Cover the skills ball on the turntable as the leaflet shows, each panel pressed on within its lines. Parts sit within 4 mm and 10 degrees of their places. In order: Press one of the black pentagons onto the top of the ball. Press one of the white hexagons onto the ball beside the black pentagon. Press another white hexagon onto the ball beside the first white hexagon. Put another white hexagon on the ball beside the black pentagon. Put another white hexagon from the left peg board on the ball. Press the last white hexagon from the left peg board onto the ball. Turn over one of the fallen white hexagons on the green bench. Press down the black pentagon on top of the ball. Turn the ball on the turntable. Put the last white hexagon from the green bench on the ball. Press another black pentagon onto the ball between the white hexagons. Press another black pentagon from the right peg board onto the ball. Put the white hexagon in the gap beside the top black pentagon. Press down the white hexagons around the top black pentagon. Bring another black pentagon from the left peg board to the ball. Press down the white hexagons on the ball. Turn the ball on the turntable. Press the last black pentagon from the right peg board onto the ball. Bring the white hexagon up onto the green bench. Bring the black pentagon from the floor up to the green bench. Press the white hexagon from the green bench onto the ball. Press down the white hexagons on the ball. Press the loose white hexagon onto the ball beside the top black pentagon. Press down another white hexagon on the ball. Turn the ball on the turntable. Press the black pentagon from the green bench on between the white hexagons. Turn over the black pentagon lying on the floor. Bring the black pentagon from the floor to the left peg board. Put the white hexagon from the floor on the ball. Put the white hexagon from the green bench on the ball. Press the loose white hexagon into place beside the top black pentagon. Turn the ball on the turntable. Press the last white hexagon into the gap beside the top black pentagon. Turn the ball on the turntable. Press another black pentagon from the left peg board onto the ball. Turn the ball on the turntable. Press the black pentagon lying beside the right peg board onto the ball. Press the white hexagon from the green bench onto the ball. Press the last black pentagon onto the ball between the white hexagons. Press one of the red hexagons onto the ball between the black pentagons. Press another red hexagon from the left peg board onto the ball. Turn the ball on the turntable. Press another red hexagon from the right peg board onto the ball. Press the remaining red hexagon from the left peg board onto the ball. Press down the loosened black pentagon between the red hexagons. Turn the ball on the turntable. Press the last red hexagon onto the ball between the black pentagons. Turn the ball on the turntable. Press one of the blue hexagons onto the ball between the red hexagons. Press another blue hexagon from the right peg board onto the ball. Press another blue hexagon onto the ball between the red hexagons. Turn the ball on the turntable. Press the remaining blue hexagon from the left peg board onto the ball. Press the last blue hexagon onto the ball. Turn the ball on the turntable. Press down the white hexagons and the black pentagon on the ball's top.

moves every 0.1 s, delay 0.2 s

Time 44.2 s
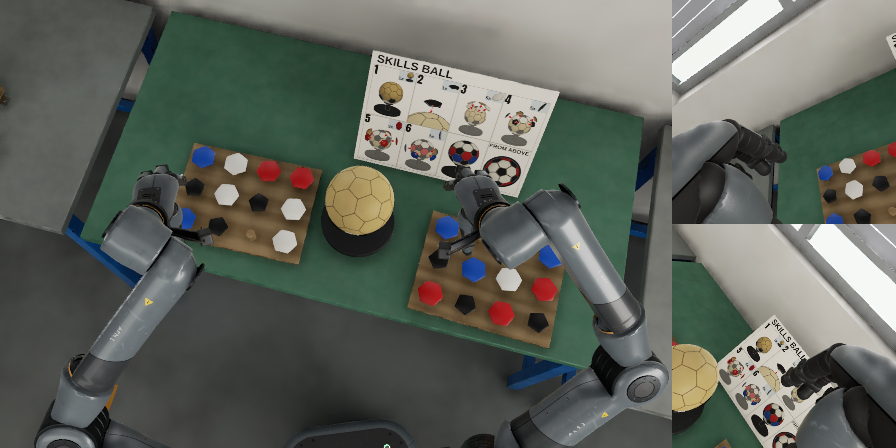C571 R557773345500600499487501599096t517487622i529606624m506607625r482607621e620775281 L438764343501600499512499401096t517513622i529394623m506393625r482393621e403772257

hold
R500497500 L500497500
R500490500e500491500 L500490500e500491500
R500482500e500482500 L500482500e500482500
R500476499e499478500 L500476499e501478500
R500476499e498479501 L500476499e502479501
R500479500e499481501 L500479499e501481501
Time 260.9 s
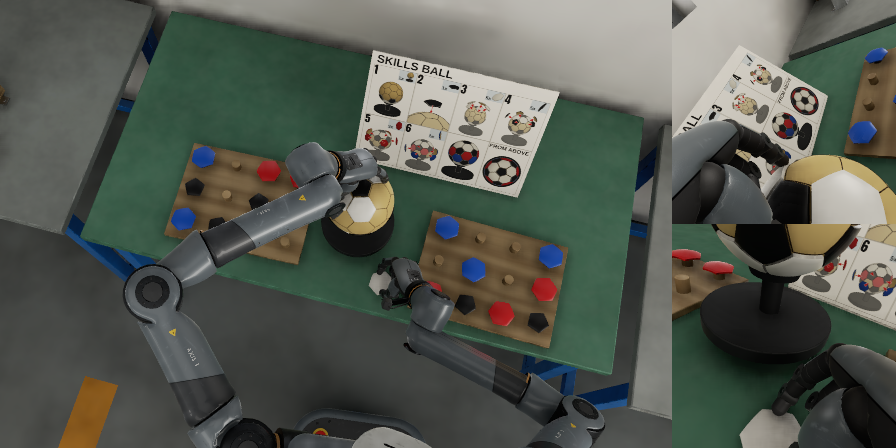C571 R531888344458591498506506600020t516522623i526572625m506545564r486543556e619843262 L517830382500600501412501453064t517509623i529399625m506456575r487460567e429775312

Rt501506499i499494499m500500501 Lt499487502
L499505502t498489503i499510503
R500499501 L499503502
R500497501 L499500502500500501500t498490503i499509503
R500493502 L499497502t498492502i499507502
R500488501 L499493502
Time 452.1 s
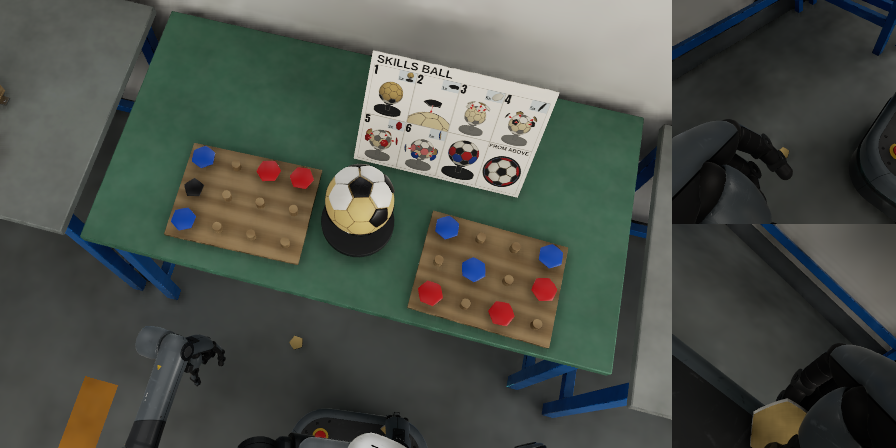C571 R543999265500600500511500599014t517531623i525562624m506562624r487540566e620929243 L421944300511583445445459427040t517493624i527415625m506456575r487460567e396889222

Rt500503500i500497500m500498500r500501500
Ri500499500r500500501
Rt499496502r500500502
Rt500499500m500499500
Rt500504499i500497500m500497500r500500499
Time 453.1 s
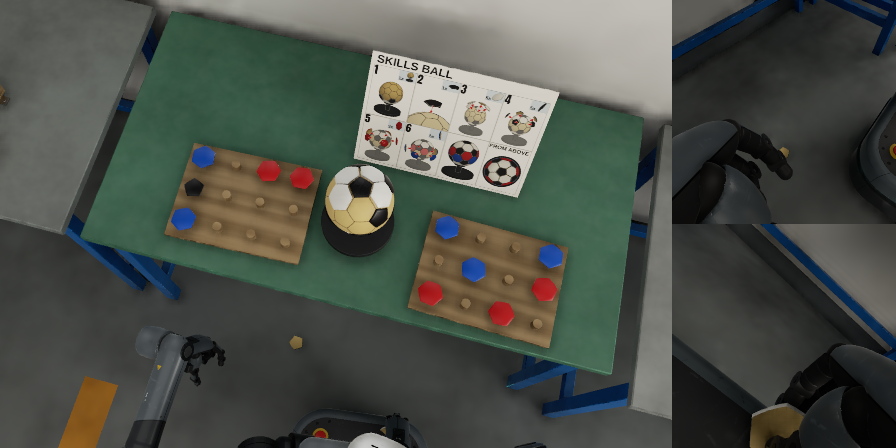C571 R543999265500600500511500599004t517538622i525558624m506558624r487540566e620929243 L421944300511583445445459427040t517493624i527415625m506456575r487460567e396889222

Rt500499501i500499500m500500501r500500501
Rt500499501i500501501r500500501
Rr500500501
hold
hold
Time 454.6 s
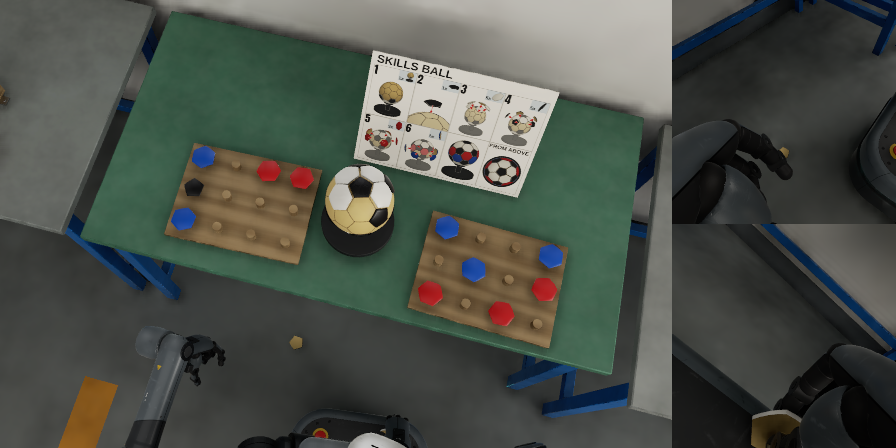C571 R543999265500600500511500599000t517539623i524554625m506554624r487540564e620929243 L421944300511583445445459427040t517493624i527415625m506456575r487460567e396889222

Rr500500497
hold
hold
R500498500r500501497
R500496500
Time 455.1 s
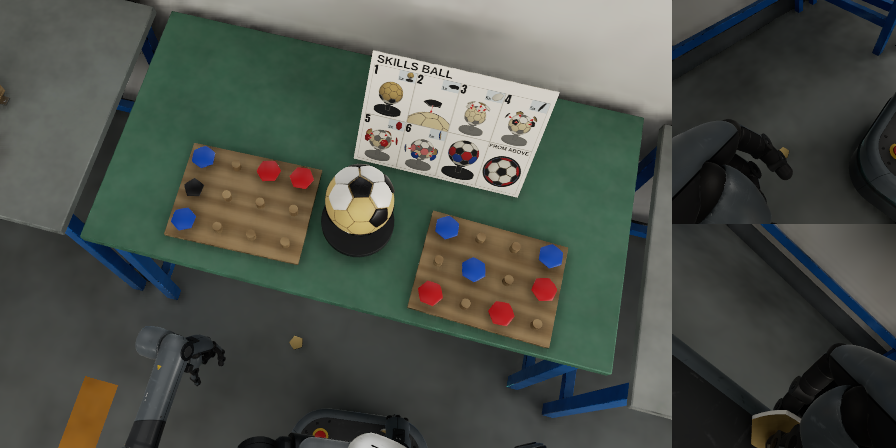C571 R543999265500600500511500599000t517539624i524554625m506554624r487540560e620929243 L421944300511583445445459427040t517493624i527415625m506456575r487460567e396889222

R501494500
R501491500
R500488500t502511496r500502499
R499486500
R500485500
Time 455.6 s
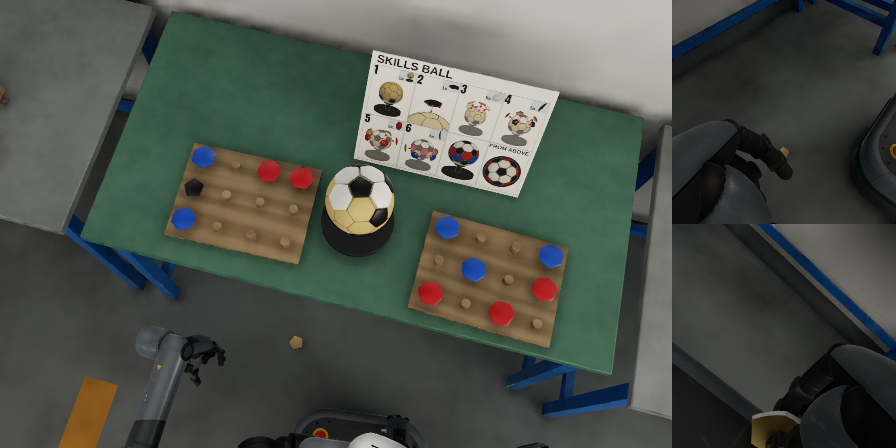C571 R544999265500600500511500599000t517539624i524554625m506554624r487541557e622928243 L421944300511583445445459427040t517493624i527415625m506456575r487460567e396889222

R500485500e504496502
R500490500e502497503
R500497500
hold
hold
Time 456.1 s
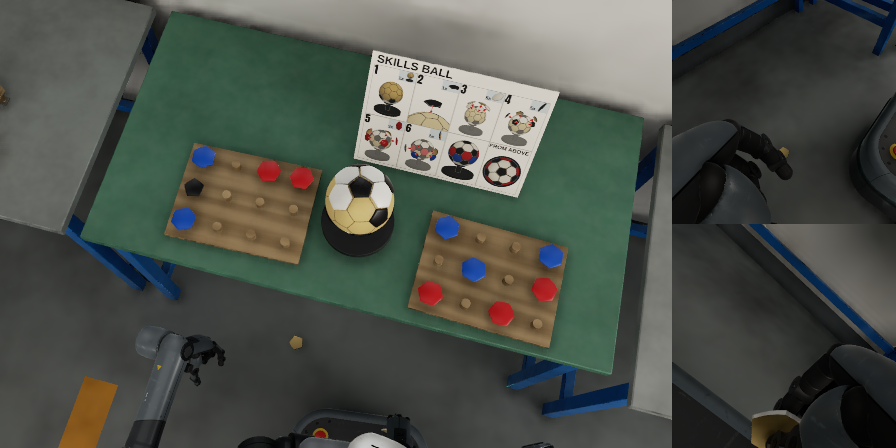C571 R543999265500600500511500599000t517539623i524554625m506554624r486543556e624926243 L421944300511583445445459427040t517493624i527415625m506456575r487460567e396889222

R500493500
R500485500
R500481500
R500480500
R500487500
hold
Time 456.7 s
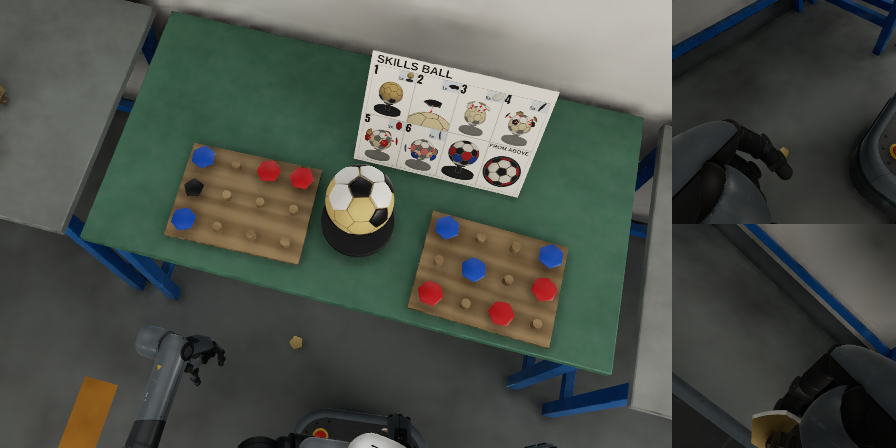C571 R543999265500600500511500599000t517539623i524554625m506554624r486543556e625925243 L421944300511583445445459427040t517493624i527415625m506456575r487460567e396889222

hold
hold
R505499501500499500500
R511497502500498500500e510489504
R518495503500497500500e515481504
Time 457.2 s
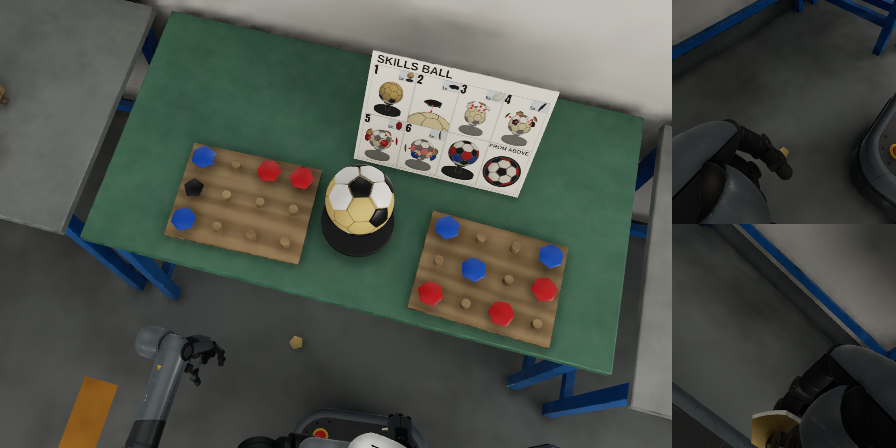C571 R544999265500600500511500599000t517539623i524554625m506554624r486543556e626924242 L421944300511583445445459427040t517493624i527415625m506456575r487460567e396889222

R524494503500496500500e520474501
R531493505500495500500e524466499
R536492505500494500500e526458497
R540490507500493500500e524451495
R542490507500493500500e522448491
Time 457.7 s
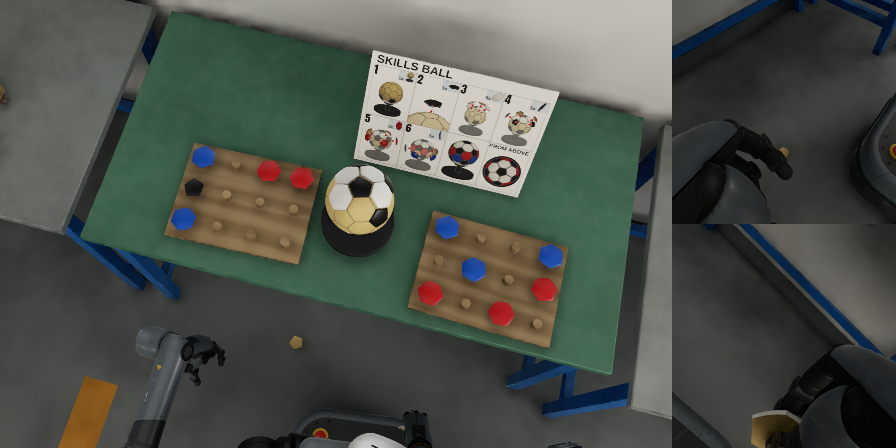C571 R557996267500600500504500600000t517539623i524554625m506554624r486543556e635912243 L421944300511583445445459427040t517493624i527415625m506456575r487460567e396889222

R543490507500493500500e518447486
R543490506500493500500e512449484
R542490506500493500500e507452483
R540490507500493500500e503456483
R537491506500493500500e500463484
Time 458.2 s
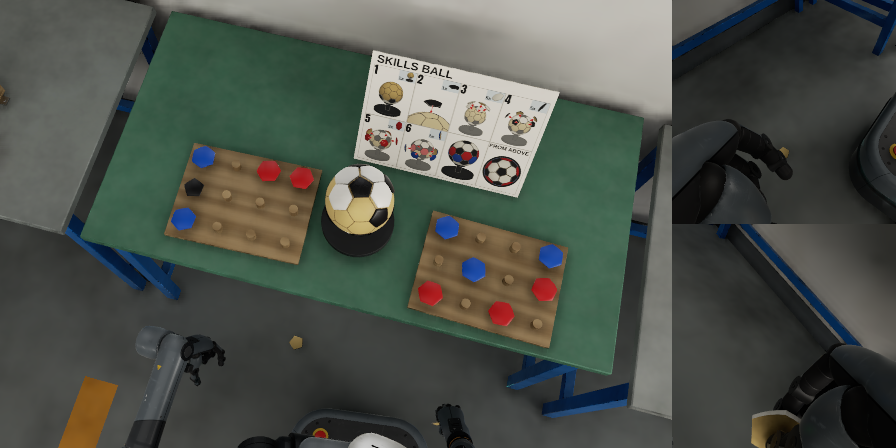C571 R580991270500600500490500600000t517539623i524554625m506554624r486543556e646884237 L421944300511583445445459427040t517493624i527415625m506456575r487460567e396889222

R533492505500494500500e498470487
R527494504499496500500
R520495504499497500500
R511498502500498500500i499493498m500497499
hold
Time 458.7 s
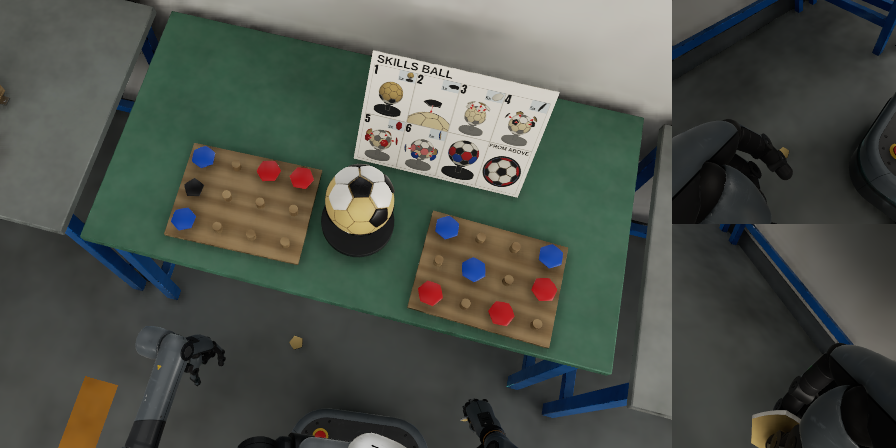C571 R597986273500600500479500598000t517539623i524554625m506554624r486543556e646865230 L421944300510583445445459427040t517493624i527415625m506456575r487460567e396889222

hold
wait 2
R499500501
R498501503500499500500
R496502505500497500500
R495503506500497500500
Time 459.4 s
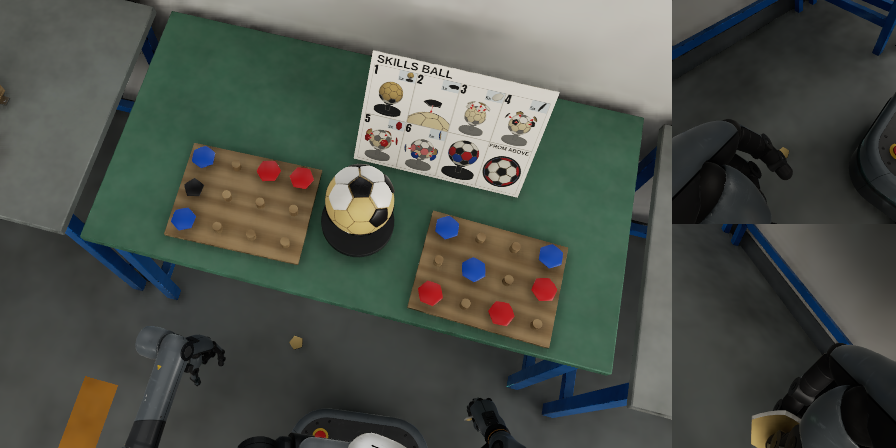C571 R599986273500600500478500598000t517539623i524554625m506554625r486543556e646863229 L421944300510583445445459427040t517493624i527415625m506456575r487460567e396889222

R494504508500497500500e501509502
R493505509500496500500e501511500
R491506509500495500500e501513501
R489506511500494500500e501514502
R488506510500494500500e501515499
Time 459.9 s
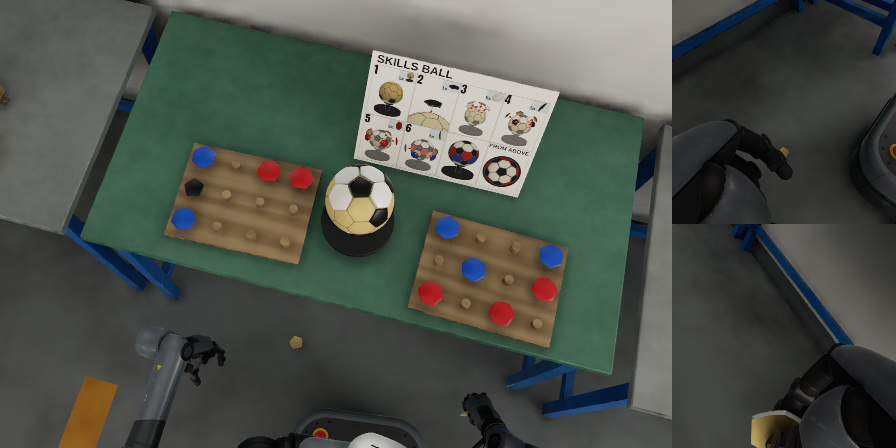C571 R596988277500600500472500596000t517539623i524554625m506554625r486543556e646867230 L421944300511583445445459427040t517493624i527415625m506456575r487460567e396889222

R488507510500495500500e500518496 Le500501501
R488507510500495500500e500520493 Le500499500
R487507510500494500500e499521492
R487507509500494500500e498523486
R488506508501495500500e496525482
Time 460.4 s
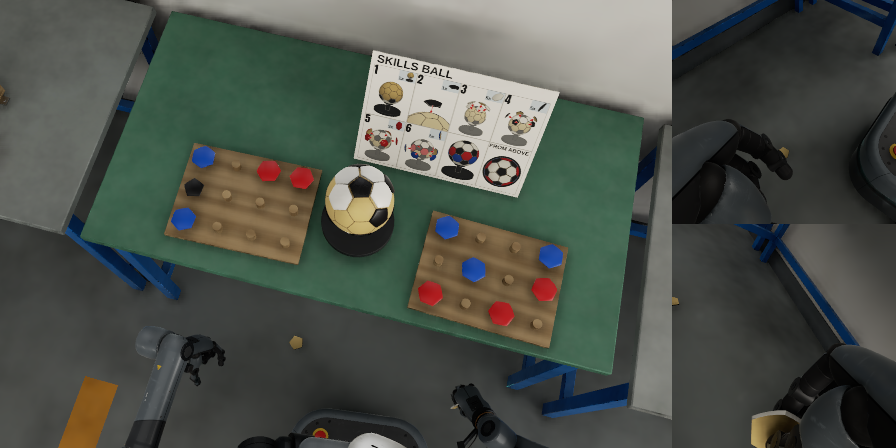C571 R590992283500600500462500593000t517539623i524554625m506554625r486543556e647876229 L421944300511583445445459427040t517493624i527415625m506456575r487460567e396889222

R489506507501495500500e495524482
R490506506500495500500e493524483
R492505504500495500500e492522482
R493505502501495499500e491521481
R495505501501495499500e490520481
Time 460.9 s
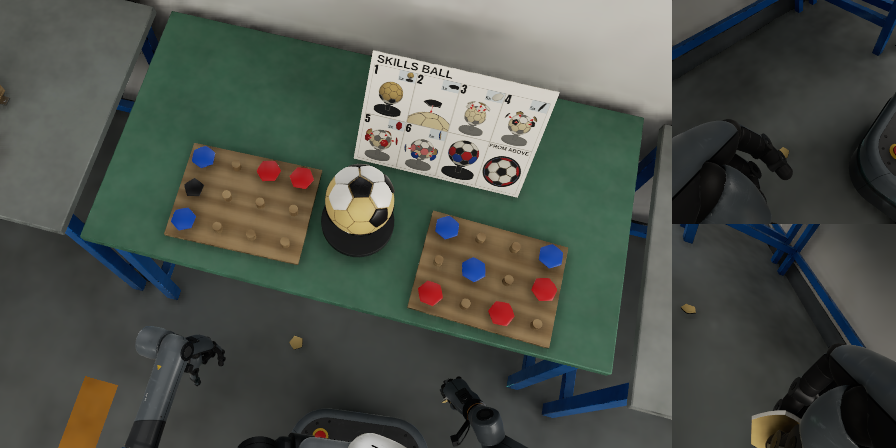C571 R583996287499600499453500588000t517539623i524554625m506554625r486543556e644889221 L421944300511583445445459427040t517493624i527415625m506456575r487460567e396889222

R497504500500496499500e490517480
R499504499500496500500e489515479
R501504497500496500500e488514478
R504504495500496499500e487512477
R506503494500496499500e486510477
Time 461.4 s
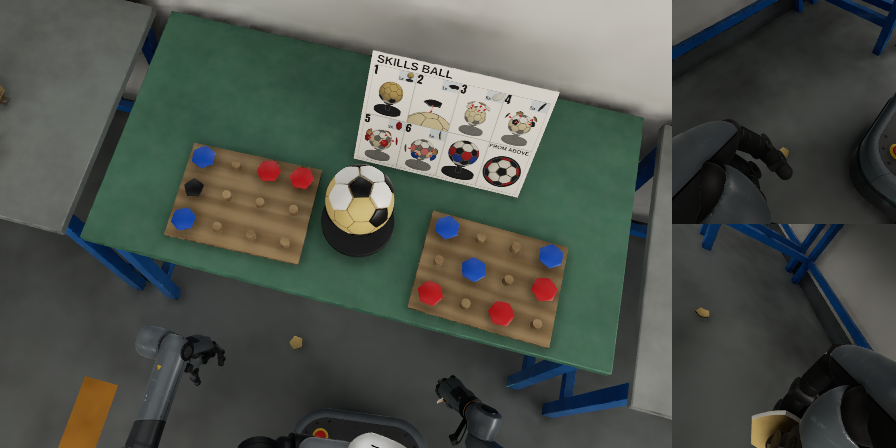C571 R581998288499600500446500584000t517539623i524554625m506554625r486543556e639899210 L421944300511583445445459427040t517493624i527415625m506456575r487460567e396889222

R508502493500497499500e486508477
R510502491500498500500e485507476
R512501490500498500500e485505476
R514500489500498499500e485503478
R515500488e485502479
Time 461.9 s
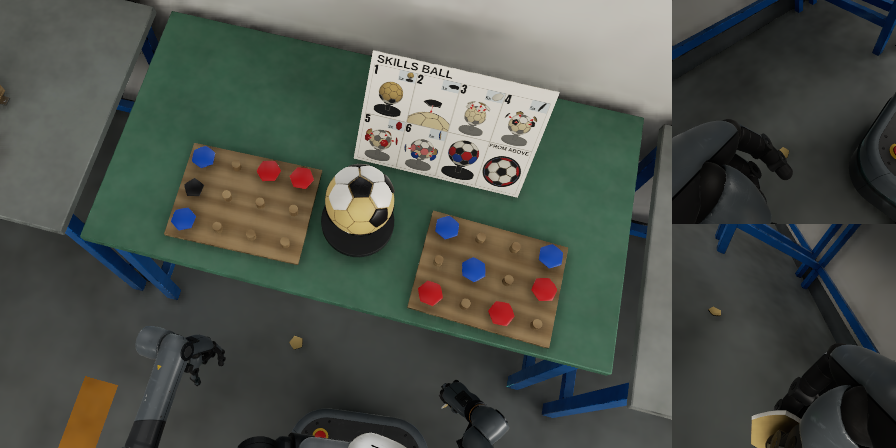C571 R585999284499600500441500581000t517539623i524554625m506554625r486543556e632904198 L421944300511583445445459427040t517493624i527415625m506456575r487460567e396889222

R516500488500499500500e485501480
R516499488e486500482
R515498488e487499484
R514498490e488499487
R512499491e491499490
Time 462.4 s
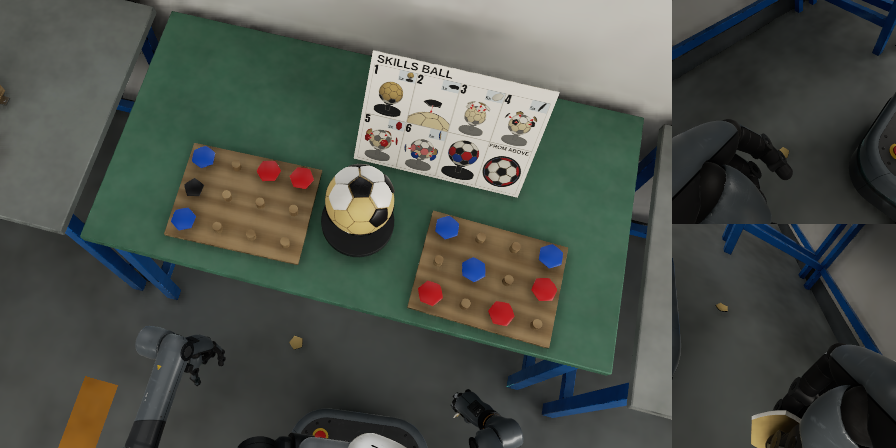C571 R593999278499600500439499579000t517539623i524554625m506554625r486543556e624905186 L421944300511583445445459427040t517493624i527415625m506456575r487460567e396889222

R510499492e493499492
R506499495e495499494
R503499498 L500500500
hold
hold
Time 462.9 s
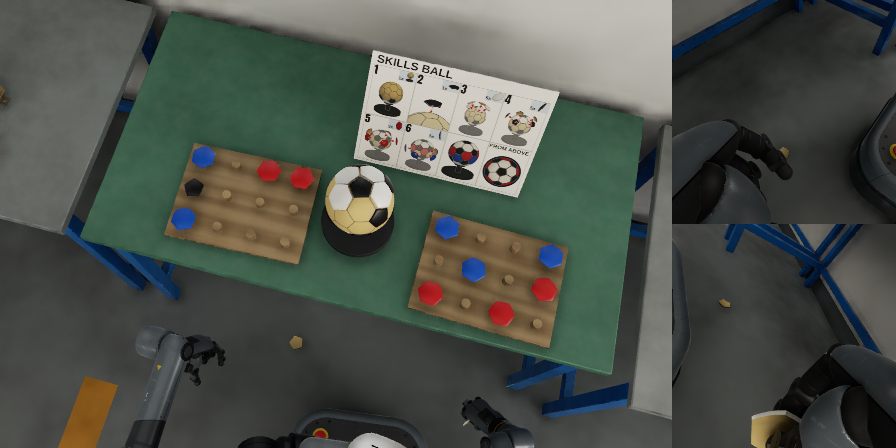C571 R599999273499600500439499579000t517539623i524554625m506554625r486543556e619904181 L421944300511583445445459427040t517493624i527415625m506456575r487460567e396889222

hold
R500501500 L500501500
R500504500e499505499 L500504500e500504501
R500509500e499510499 L500509500e500510501
R500514500e500515500 L500514500e500515501
R500519500e500519500 L500519500e500519501
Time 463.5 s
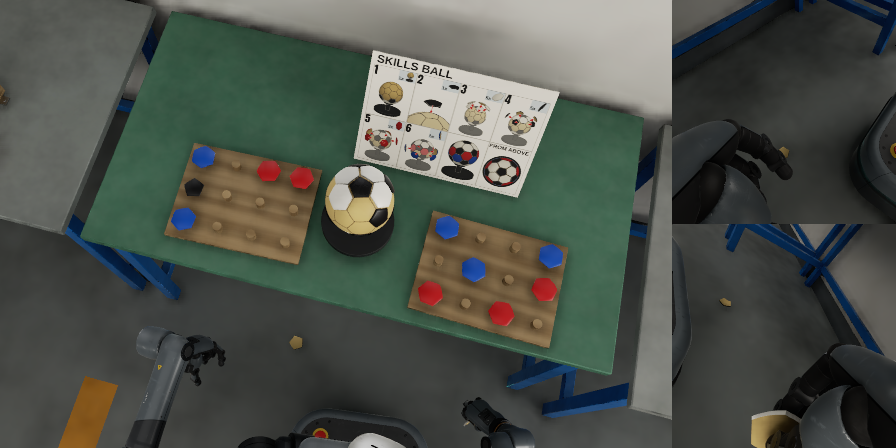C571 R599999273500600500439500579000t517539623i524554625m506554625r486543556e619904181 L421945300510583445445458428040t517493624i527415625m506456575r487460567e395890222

R500524500e500522501 L500524500e500521501
R500526500e500523502 L500526500e500522501
R500523500e500522501 L500523500e500521501
R500520500e500520499 L500520500e500521501
R500519499e500520499 L500519500e500521501
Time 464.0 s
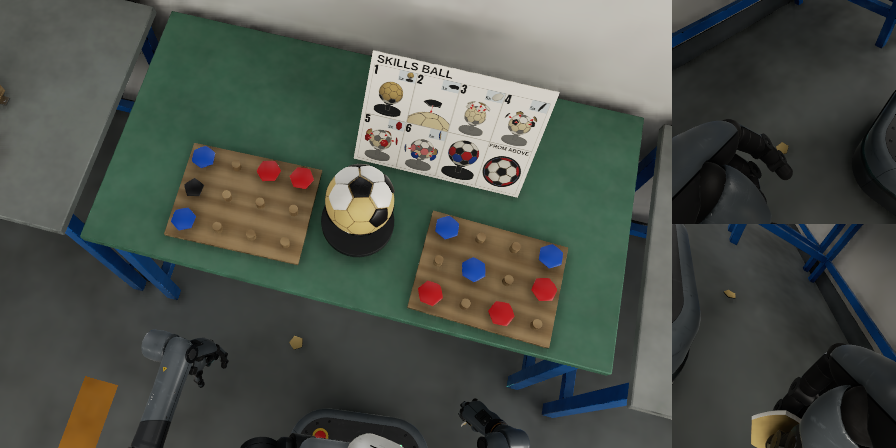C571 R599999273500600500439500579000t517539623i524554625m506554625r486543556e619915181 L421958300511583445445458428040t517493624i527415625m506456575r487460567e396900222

R500522499e500522500 L500522500e500522501
R500523500e500522500 L500523500e500522501
R500522501e500522501 L500522500e500521501
R500519500e500520500 L500519500e500520501
R500519500e500520499 L500519500e500521501
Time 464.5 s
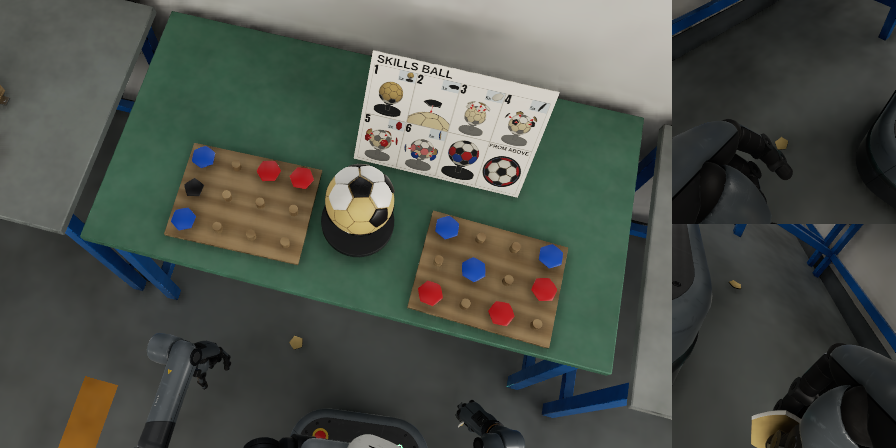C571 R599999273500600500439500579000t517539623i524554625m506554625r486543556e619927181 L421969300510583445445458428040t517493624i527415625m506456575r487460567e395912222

R500522500e500521500 L500521500e500522501
R500522500e500521500 L500521500e500521501
R500519500e500520500 L500520500e500520501
R500519500e500520499 L500520500e500520501
R500520500e500521500 L500520500e500521500
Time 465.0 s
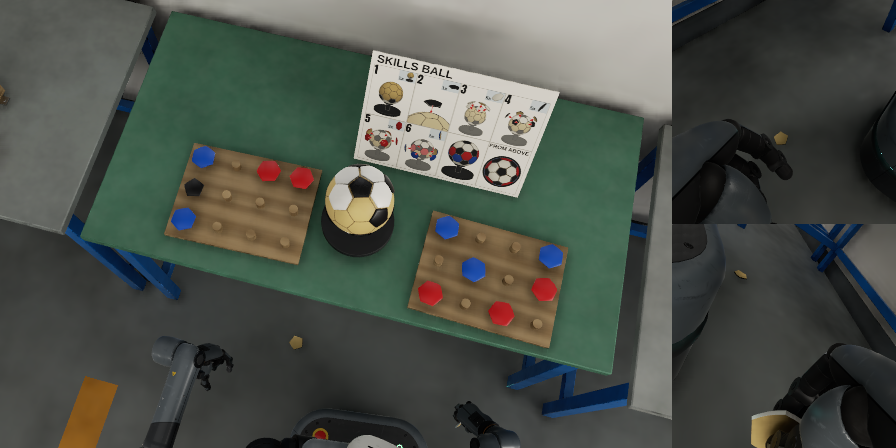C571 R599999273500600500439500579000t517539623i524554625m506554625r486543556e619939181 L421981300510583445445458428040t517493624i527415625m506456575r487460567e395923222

R500522500e500521500 L500521500e500522500
R500520500e500520500 L500520500e500521501
R500516500e500518499 L500516500e500520500
R500511500e500514498 L500511500e500516500
Re500507499 L500506499e500508500
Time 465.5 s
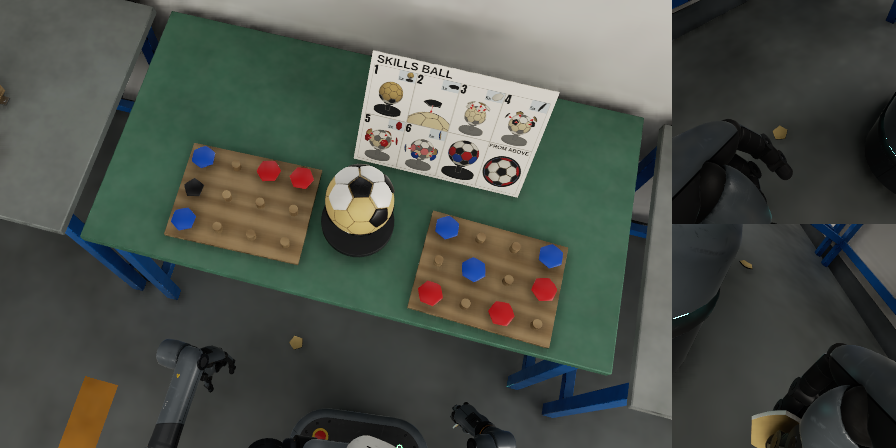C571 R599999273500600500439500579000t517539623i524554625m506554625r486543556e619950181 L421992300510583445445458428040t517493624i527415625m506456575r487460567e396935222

R500501500 Le500502501
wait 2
L500500500
hold
L502502501500502500500
L505505503501504499500
L509508507504507499500
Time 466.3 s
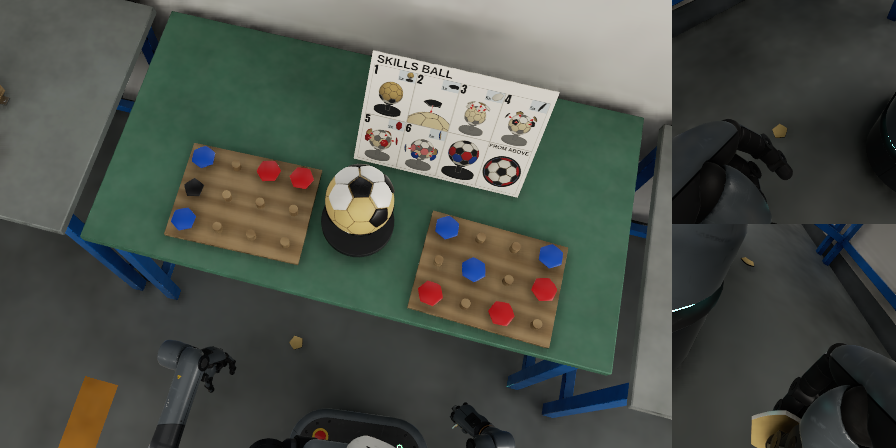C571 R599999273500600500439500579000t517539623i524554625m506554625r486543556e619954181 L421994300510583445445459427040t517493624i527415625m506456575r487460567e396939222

L513511509506510498500
L519517513508513497500
L525525518509515497500
L530530522510516497500
L533534524510516496500
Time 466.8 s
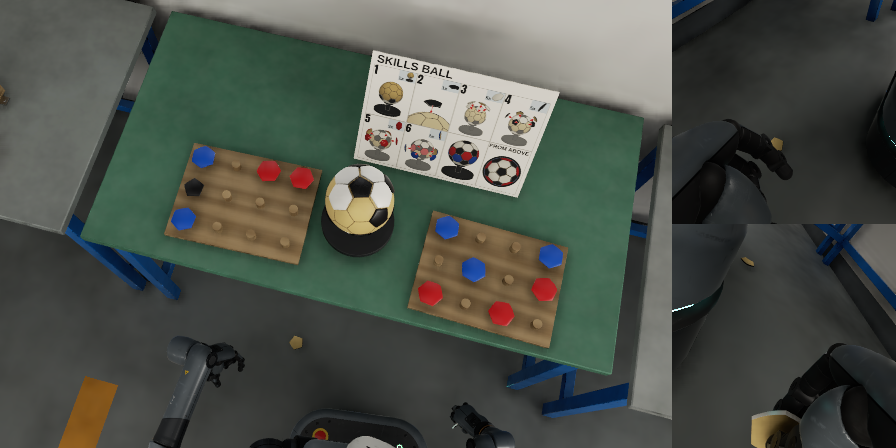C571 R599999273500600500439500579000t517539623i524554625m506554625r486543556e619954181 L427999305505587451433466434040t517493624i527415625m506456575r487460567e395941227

L535537525510516496500
L535538525510515497500
L534539525510514497500
L533540524509514496500
L533541524509514496500
